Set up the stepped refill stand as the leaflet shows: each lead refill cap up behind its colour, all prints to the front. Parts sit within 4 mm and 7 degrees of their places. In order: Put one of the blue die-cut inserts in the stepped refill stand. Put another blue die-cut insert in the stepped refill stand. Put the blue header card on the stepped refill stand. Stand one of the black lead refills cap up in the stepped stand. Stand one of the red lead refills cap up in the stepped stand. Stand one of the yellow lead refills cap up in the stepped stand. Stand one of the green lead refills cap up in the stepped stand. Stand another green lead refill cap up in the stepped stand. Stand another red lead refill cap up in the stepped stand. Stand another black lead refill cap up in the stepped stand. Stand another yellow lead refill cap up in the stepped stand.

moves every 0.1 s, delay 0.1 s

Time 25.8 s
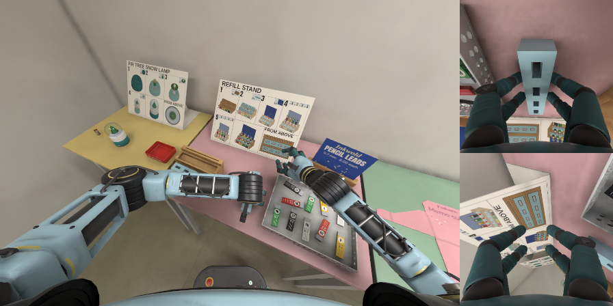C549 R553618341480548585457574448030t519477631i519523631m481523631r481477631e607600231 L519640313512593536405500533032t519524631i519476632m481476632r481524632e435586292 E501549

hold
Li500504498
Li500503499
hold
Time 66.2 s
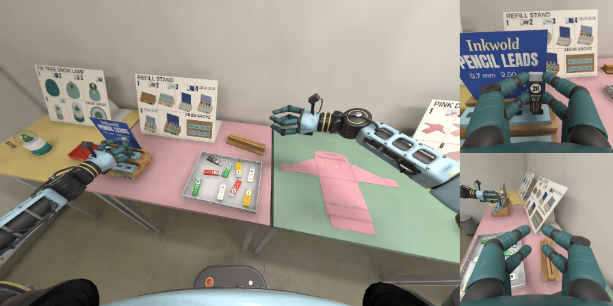C549 R539583358414526544544495590016t519484631i519516631m481516632r481484631e617567263 L394610352524518595597504475018t519516631i519482631m481482631r481516631e378579226 E501549

hold
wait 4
L501498499
hold
hold
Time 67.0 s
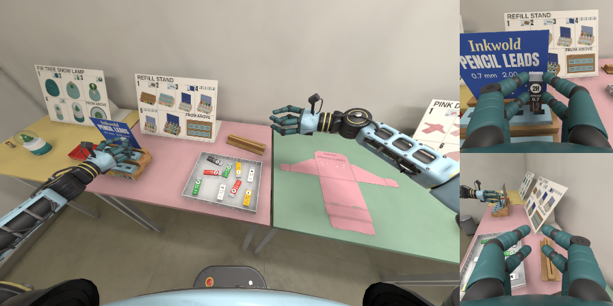C549 R539583358414526544544495590016t519484631i519516631m481516632r481484631e617567263 L393610352524517596597504475018t519516631i519482631m481482631r481516631e378580226 E501549

L501499498
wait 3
L501500498
L502501498499500500500
L503502497
L503503497499499500500
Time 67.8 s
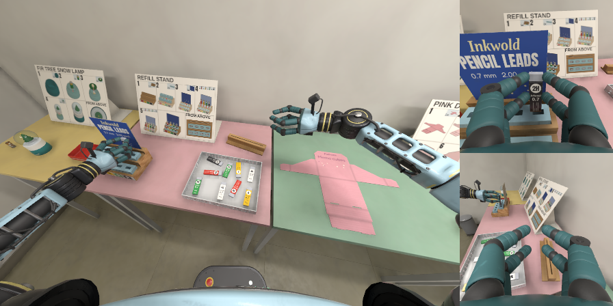C549 R539583358414526544544495590016t519484631i519516631m481516632r481484631e617567263 L394610352524517596597504475018t519516631i519482631m481482631r481516631e378580226 E501549

L503504498
L502504499
L502504501
L502504501
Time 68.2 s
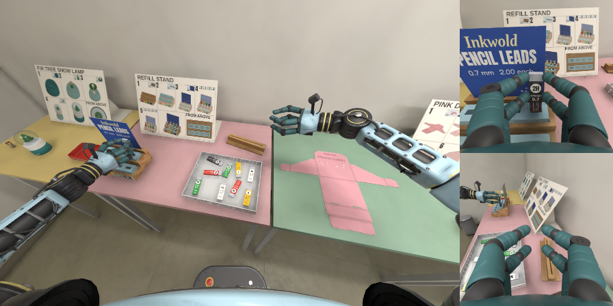C549 R539583358414526544544495590016t519484631i519516631m481516632r481484631e617567263 L394611352523518596597504476018t519516631i519482631m481482631r481516631e378580225 E501549

L501506499503500498500
L499508495507500496500
L497509493510500495500
L497511492511500494500
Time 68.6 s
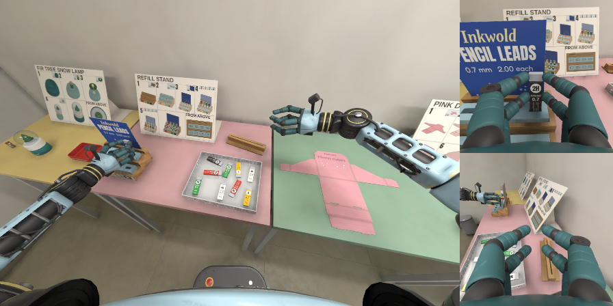C549 R539583358414526544544495590016t519484631i519516631m481516632r481484631e617567263 L395613352524516596597503476018t519516631i519482631m481482631r481516631e380584225 E501549

L497513493510500495500
L498513495508500496500
L499512496
L500508498
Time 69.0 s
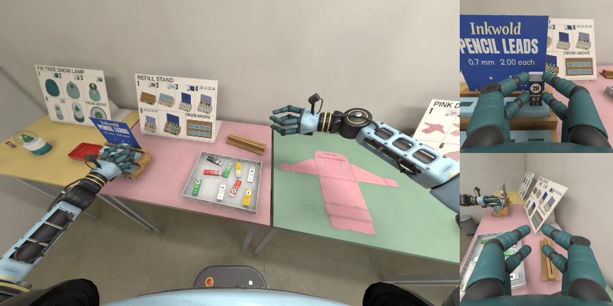C549 R539583358414526544544495590016t519484631i519516631m481516632r481484631e617567263 L394617350524504597597500476018t519516631i519482631m481482631r481516631e387594223 E501549

L501505498
hold
hold
L500500499
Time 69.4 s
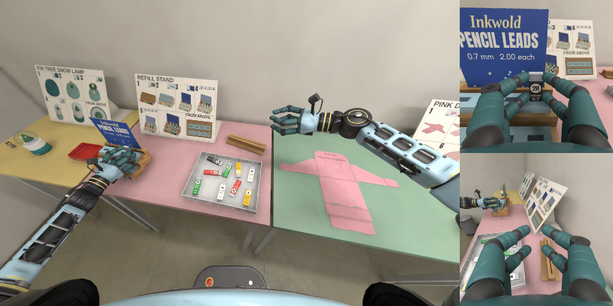C549 R539583358414526544544495590016t519484631i519516631m481516632r481484631e617567263 L394619350524501597597500476018t519516631i519482631m481482631r481516631e389596223 E501549

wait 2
L500499498t500498500i500504499m500504499r500496499
Lt500501500i500501500m500499500r500499500
L499499495t500502500i500498500m500498500r500502500
L500499493t500504500i500496500m500496500r500504500
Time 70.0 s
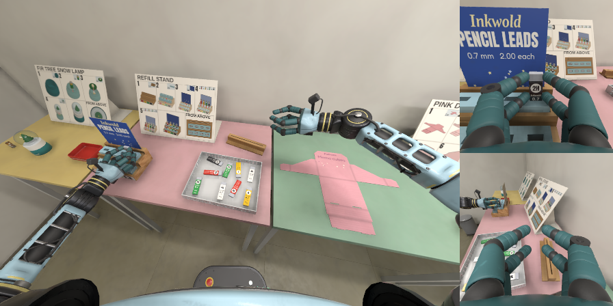C549 R539583358414526544544495590016t519484631i519516631m481516632r481484631e617567263 L394619350524501597597500476019t519517631i519482631m481482631r481517631e389596223 E501549

L504499489499500503500
L512499487498501506500t500503500i500498500m500499500r500504500
L525498487495502512500
L539498489493503517500m500499500
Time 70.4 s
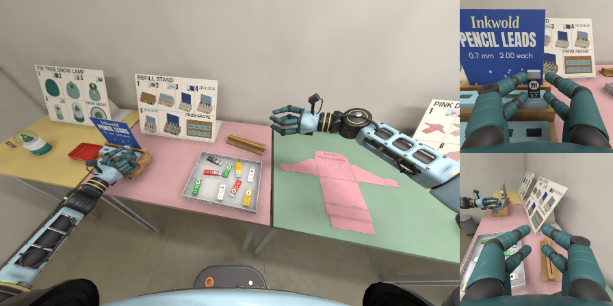C549 R539583358414526544544495590016t519484631i519516631m481516632r481484631e617567263 L395619347524503597597502476026t519521631i519478631m481478631r481520632e388595221 E501549

L552498492492504520500t500501500m500499500
L561499495491505522500
L566500498491506522500
L567500500490507523500
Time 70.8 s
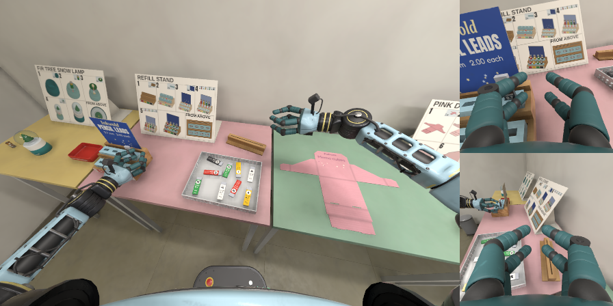C549 R539583358414526544544495590016t519484631i519516631m481516632r481484631e617567263 L409619345525516595594519472027t519522631i519478631m481478631r481522632e385591219 E501549

L564503501488507522500
L557505502487507522500
L548507503486507521500
L539509503485508521500
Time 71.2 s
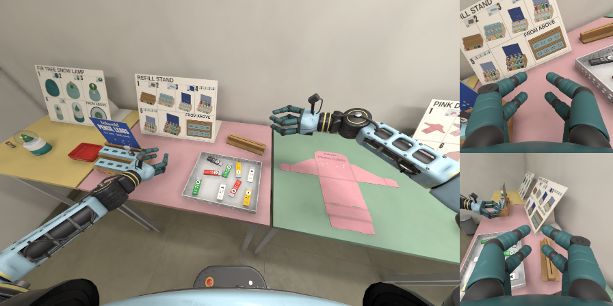C549 R539583358414526544544495590016t519484631i519516631m481516632r481484631e617567263 L430620346526533591585537463027t519522631i519478631m481478631r481522632e380585230 E501549

L532509503484509520500
L527509503484509520500
L525507502484510519500
L524505502484511519500
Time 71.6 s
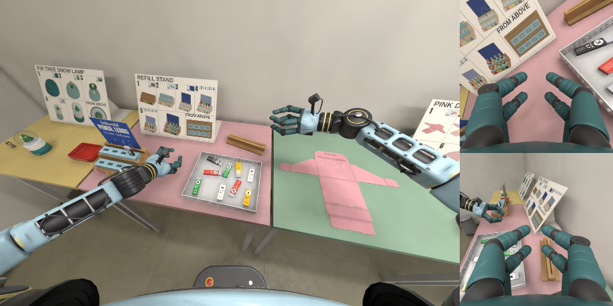C549 R539583357414526544544495590016t519484631i519516631m481516632r481484631e617567263 L441624347523552582572548450028t519522631i519478631m481478631r481522632e380582244 E501549

L524502502484512518500
L525500502484513517500
L527498501484514516500
L530497501483515515500
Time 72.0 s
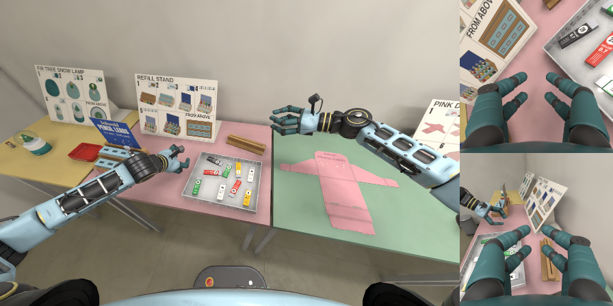C549 R539583357414526544544495590016t519484631i519516631m481516632r481484631e617567263 L449626348519570569555551434028t519522631i519478631m481478631r481522632e384584255 E501549

L533497500483515514500
L536498499483515513500
L538500498483515512500
L538502497482515512500
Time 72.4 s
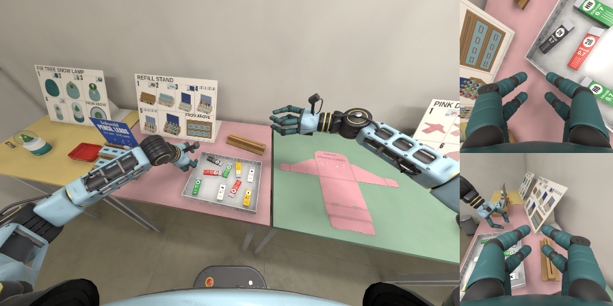C549 R539583357414526544544495590016t519484631i519516631m481516632r481484631e617567263 L458626348516584552535544417028t519522631i519478631m481478631r481522632e393587268 E501549

L537505495482515511500
L536506494481515511500
L534508491481514510500
L532508489481514510500
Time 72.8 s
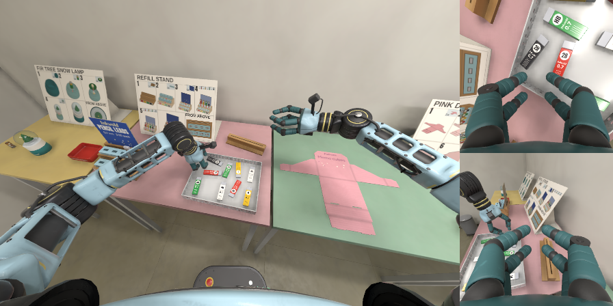C549 R539583357414526544544495590016t519484631i519516631m481516632r481484631e617567263 L470628347512594532515530406028t519522631i519478631m481478631r481522632e406587280 E501549

L529508487481513509500
L526507486482513509500
L520505487486510507500
L514502490490508505500
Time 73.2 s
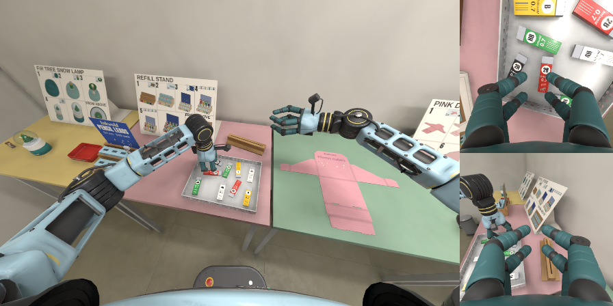C549 R539583357414526544544495590016t519484631i519516631m481516632r481484631e617567262 L480631343505599510499510400028t519522631i519478631m481478631r481522632e419585288 E501549

L508501493494505503500
L503500496
hold
hold
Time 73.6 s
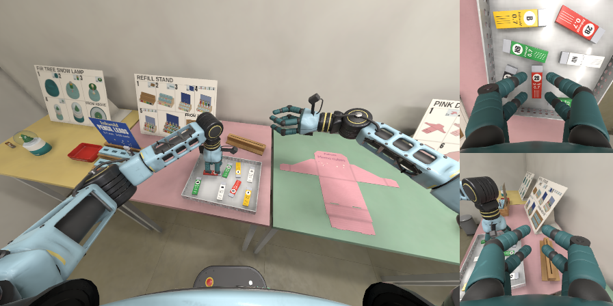C549 R539583357414526544544495590016t519484631i519516631m481516632r481484631e617567262 L483632340500600500491500400028t519522631i519478631m481478631r481522632e425584290 E501549

hold
hold
hold
L498500499
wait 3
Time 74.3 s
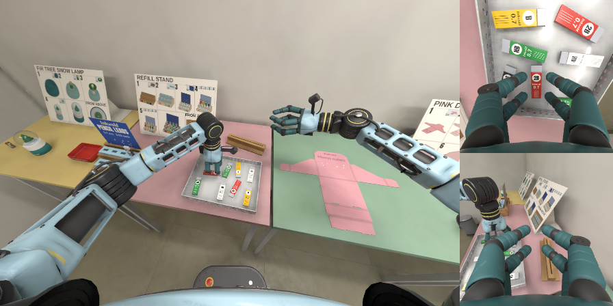C549 R539583357414526544544495590016t519484631i519516631m481516632r481484631e617567262 L483632340500600500491500400028t519522631i519478631m481478631r481522632e425584290 E501549

hold
L500504499
L500509499
L500516499e502502500
L500519498
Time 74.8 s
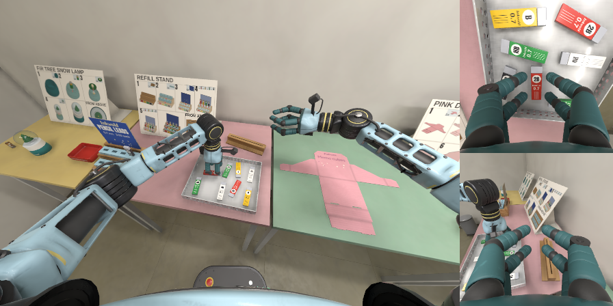C549 R539583357414526544544495590016t519484631i519516631m481516632r481484631e617567262 L484633340500600500491500400028t519522631i519478631m481478631r481522632e425585290 E501549

L499519499
L499517498
L499512499500500500500
L499508499
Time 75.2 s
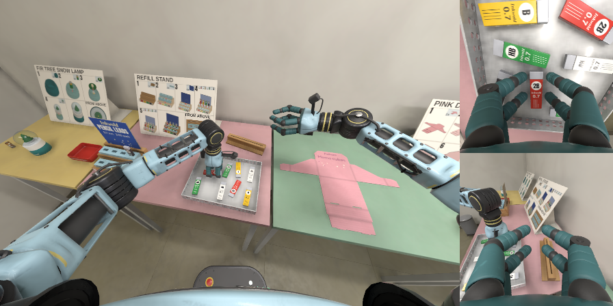C549 R539583357414526544544495590016t519484631i519516631m481516632r481484631e617567262 L484639340500600500491500400028t519522631i519478631m481478631r481522632e425586290 E501549

hold
hold
hold
Lt500495500i500505500m500505500r500494500
hold
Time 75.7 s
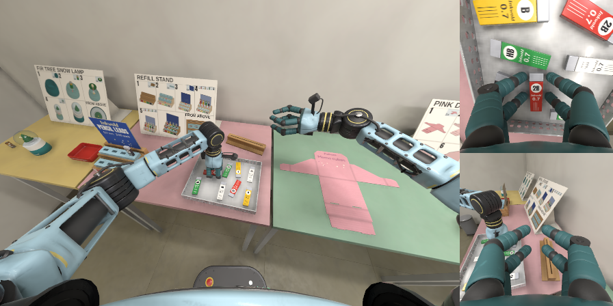C549 R539583357414526544544495590016t519484631i519516631m481516632r481484631e617567263 L484641340500600500491500400028t519522631i519478631m481478631r481522631e426586290 E501549

Lt500495500
Lt500495500i500505500m500505500r500495500
Lt500499499i500502499m500502499r500497499
Lt500496498i500507497m500507497r500492497
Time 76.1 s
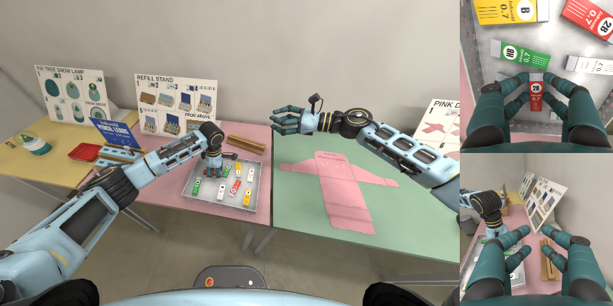C549 R539583357414526544544495590016t519484631i519516631m481516632r481484631e617567263 L484640340500600500491500400019t519517632i519482631m481482631r481518632e426586290 E501549

Lt500495498i500509497m500508497r500491497
hold
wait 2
L499497499
L497492499500499500500
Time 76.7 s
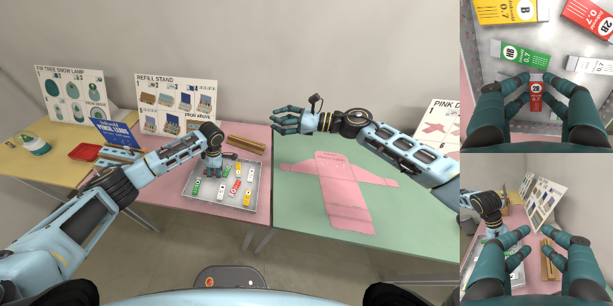C549 R539583357414526544544495590016t519484631i519516631m481516632r481484631e617567263 L484641340500600500491500400018t519517631i519483631m481483630r481517631e426586290 E501549

L491485499502498499500
L482479500504495497500
L469475499508492495500
L456472497512489493500
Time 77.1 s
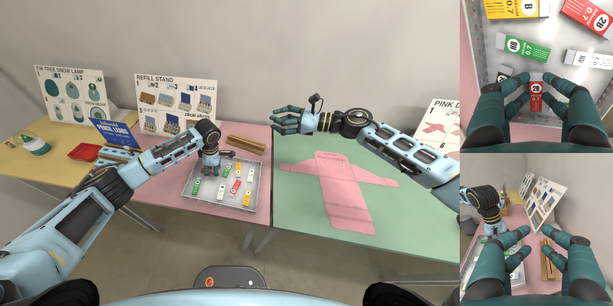C549 R539583357414526544544495590016t519484631i519516631m481516632r481484631e617567262 L481636340501600502494502400018t519517631i519483631m481483631r481517631e423586289 E501549

L447471493514487492500
L443470489516485491500
L444470485516484491500
L446471483516484491500e440484453
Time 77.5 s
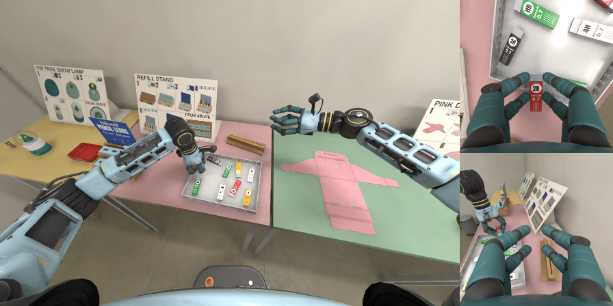C549 R539583357414526544544495590016t519484631i519516631m481516632r481484631e617567262 L465627339509598519510518402018t519517631i519483631m481483631r481517631e405585281 E501549

L451473483516484491500
L455475485515484490500
L459478489515484490500
L460481494514484489500
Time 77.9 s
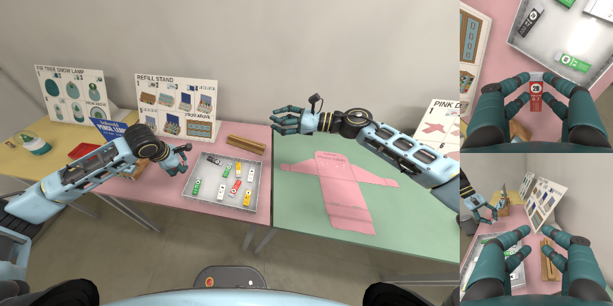C549 R539583357414526544544495590016t519484631i519516631m481516632r481484631e617567263 L450618335514591538529533410018t519517631i519483631m481483631r481517631e387580265 E501549

L461485500514485488500
L460488506514485488500
L457491510514484488500
L453493513513484488500
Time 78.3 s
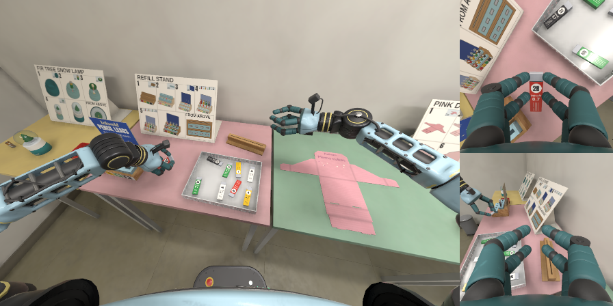C549 R539583357414526544544495590016t519484631i519516631m481516632r481484631e617567263 L437614336517582554549541423018t519517631i519483631m481483631r481517631e377570251 E501549

L447494512513483487500
L442494511513484487500
L437493507512484486500
L436491504512485485500
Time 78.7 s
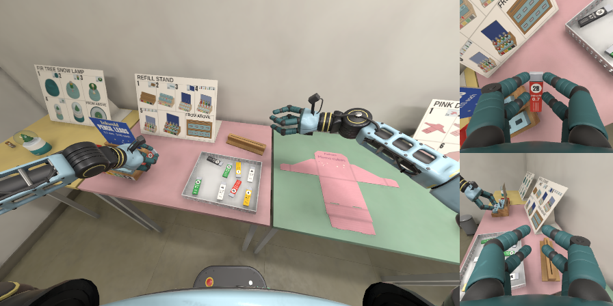C549 R539583357414526544544495590016t519484631i519516631m481516632r481484631e617567263 L420612340517571568568542440018t519517631i519483631m481483631r481517631e372556240 E501549

L437488503512486484500
L440486504511487483500
L443485509512489482500
L445485515513491481500
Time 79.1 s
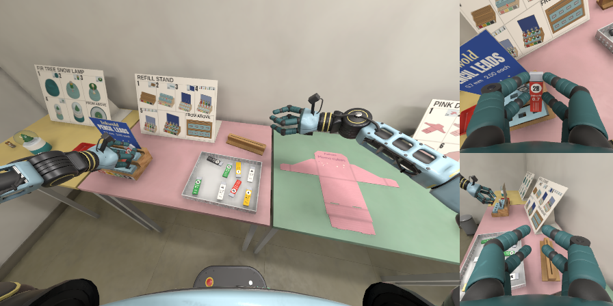C549 R539583358414526544544495590016t519484631i519516631m481516632r481484631e617567263 L400608342517559579583535456018t519517631i519483631m481483631r481517631e372542233 E501549

L447487521514493481500
L447488526515494481500
L446494529516495482500
L446500529516495482500
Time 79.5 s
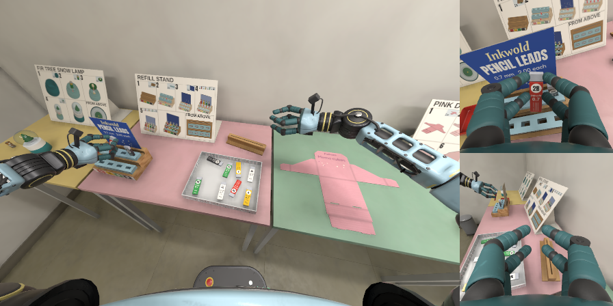C549 R539583358414526544544495590016t519484631i519516631m481516632r481484631e617567263 L384604349521542588592522467018t519517631i519483631m481483631r481517631e372541234 E501549

L446509524515496483500
L450516518513496484500
L460519512510496487500
L473518507507497491500
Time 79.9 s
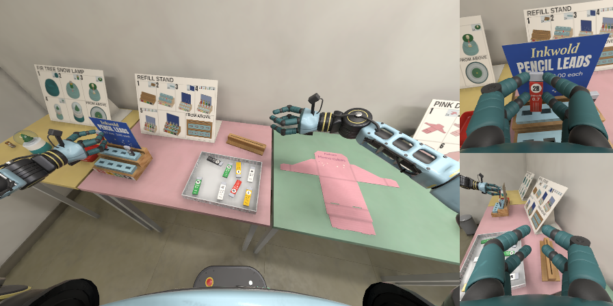C549 R539583357414526544544495590016t519484631i519516631m481516632r481484631e617567263 L367606357524524594596509473018t519517631i519483631m481483631r481517631e372555239 E501549

L486512504504498495500
hold
L499502500501499499500
L500500499
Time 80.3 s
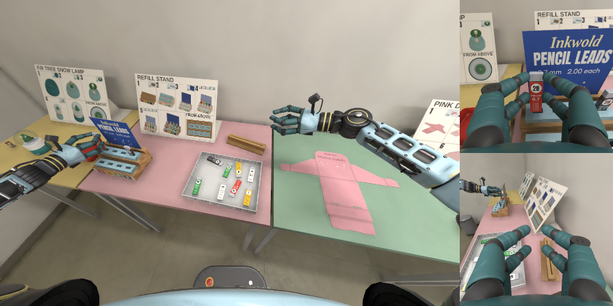C549 R539583357414526544544495590016t519484631i519516631m481516632r481484631e617567263 L362610359524518595597504475018t519517631i519483631m481483631r481517631e374566242 E501549

hold
hold
L502501499500499501500
L504503499
L504504500
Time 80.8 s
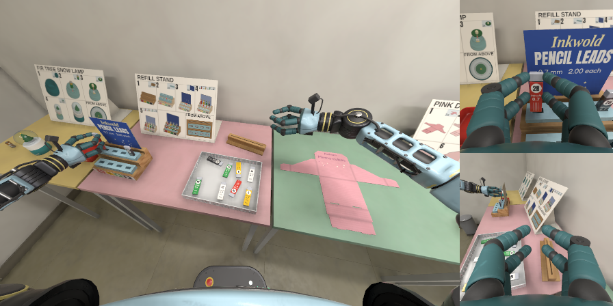C549 R539583357414526544544495590016t519484631i519516631m481516632r481484631e617567263 L362610359523518596597503476018t519517631i519483631m481483631r481517631e374567242 E501549

L504504501
L503504501
L502505501501500500500
L501506498504500498500
